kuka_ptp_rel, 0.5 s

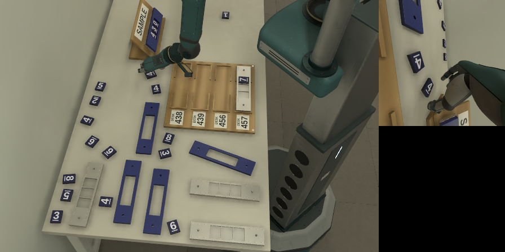R joints -33 85 91 -49 -49, 543 301 821, 58 -16 -80, 34 94 6, 43, tips 15 6 125, 15 87 126, 7 43 74. Torso joints 868. Base. Camera -414 884 1989, 45 -37 -81, -63 -78 0

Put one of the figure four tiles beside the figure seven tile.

PTP_REL {A1 -0.35, A2 1.19, A3 -1.14, A4 -0.04, A5 -4.58}
GRIP(42.1)
SET_thumb({thumb_x 0.0, thumb_y 2.4, thumb_z 0.0})
SET_index({index_x 0.0, index_y -3.1, index_z -0.2})
